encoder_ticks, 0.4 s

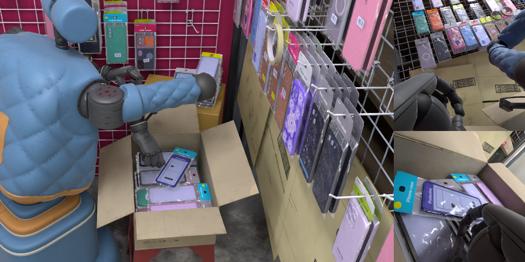R joints 110 18 -129 127 -96 91 32, 377 -193 553, 0 1 -100, -19 -98 -1, 18, tips 17 22 107, 26 70 108, 6 44 75, -13 41 66. L joints 36 40 -41 130 60 -18 -2, 497 6 729, 23 -79 -57, -46 43 -78, 0, tips 17 -39 107, 24 -50 109, 6 -44 71, -13 -40 63. Torso joints 94. Camera -500 -1155 1684, 61 52 -60, 68 -73 6
3297,2254,586,3495,957,3081,2416,18,17,22,107,26,70,108,6,44,75,-13,41,66,2457,2504,1577,3522,2728,1844,2027,0,17,-39,107,24,-50,109,6,-44,71,-13,-40,63,94

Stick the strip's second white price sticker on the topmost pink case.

3289,2252,581,3483,949,3076,2411,13,18,27,106,26,66,107,6,44,72,-13,41,64,2458,2503,1578,3522,2729,1843,2027,0,17,-40,107,24,-49,108,6,-44,70,-13,-40,63,93
